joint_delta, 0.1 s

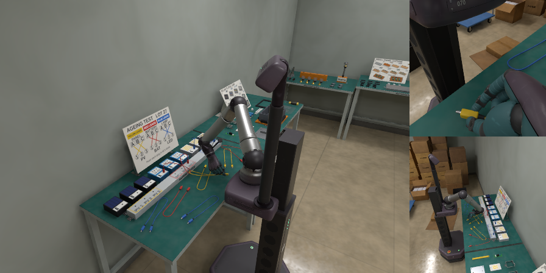R joints 46 58 31 99 -20 82 -108, 296 -136 49, -53 -29 -79, -47 88 -1, 0, tips 16 37 124, 16 59 126, 6 44 65, -10 40 58, -21 40 53. Torso joints 686. Base. Camera -328 1086 1040, 47 -75 -47, -85 -53 0

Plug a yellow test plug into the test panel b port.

R500487507503533511526500t502514495i502486495m500501498r500500500l500501499 B500500500
